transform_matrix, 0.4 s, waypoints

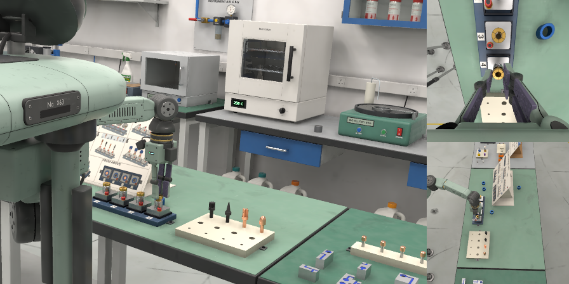R 778 11 86, 0 0 -100, 97 -23 0, 21. Base. Camera -605 -614 584, 92 31 -22, 34 -94 7
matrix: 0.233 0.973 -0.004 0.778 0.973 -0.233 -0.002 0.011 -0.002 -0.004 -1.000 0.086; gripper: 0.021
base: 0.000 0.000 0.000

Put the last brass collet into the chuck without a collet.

matrix: 0.233 0.973 -0.004 0.778 0.973 -0.233 -0.002 0.011 -0.003 -0.003 -1.000 0.078; gripper: 0.033
